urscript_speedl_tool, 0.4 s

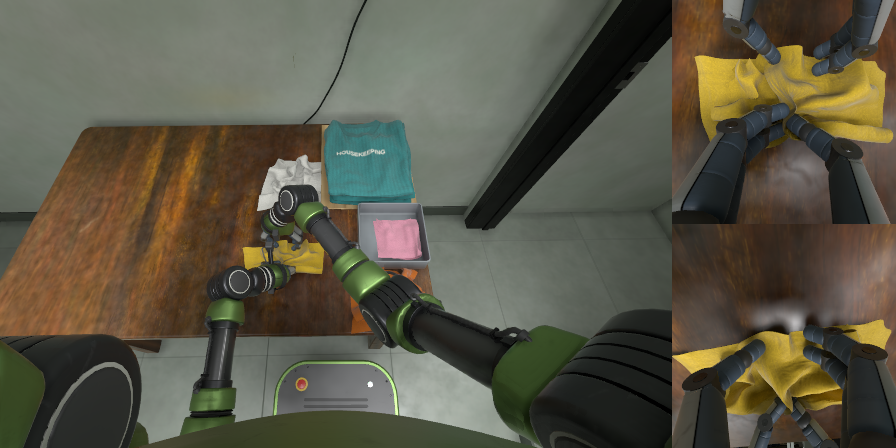R -155 841 411, 3 100 -4, 100 -3 0, 39, tips 0 -28 145, 12 28 146, -12 27 146. L -163 827 330, -4 85 52, 100 4 1, 0, tips 0 11 146, 12 -3 147, -12 -4 146. Base. Head 0 60. Camera 859, 0 87 50, 100 0 0

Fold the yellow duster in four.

speedl(in_tool([0.008, 0.008, -0.043, -0.01, -0.06, 0.00]), a=5) # right
rq_move(171) # right
set_thumb([0.000, 0.000, 0.000]) # right
set_index([0.000, 0.000, 0.000]) # right
set_middle([0.000, 0.000, 0.000]) # right
speedl(in_tool([0.000, 0.000, 0.000, 0.01, -0.18, -0.01]), a=5) # left
rq_move(255) # left
set_thumb([0.000, 0.000, 0.000]) # left
set_index([0.000, 0.000, 0.000]) # left
set_middle([0.000, 0.000, 0.000]) # left
set_base([0.000, 0.000, 0.000])
set_head([0.00, 0.00])
